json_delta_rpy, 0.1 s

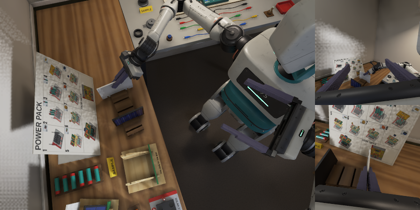R 529 -457 96, 70 -13 -70, -18 -98 0, 5. L 339 -9 437, 37 -93 -2, -90 -37 23, 128. Base. Camera 630 16 895, -24 -31 -92, -80 59 1

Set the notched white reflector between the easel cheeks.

{"right": {"position": {"x": 0.1, "y": 0.0, "z": 5.8}, "grip": 0.00}}
